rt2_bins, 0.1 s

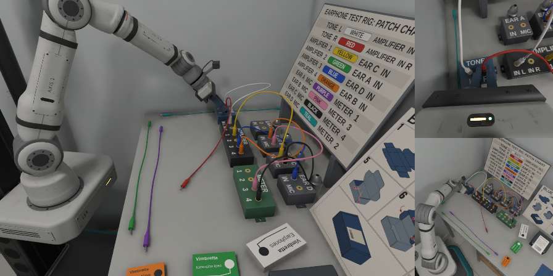R 561 360 859, 65 8 -76, 14 -99 1, 10. Camera 640 -533 1281, -14 84 -53, 99 15 -1

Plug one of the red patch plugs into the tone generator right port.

0 128 128 129 128 128 128 254
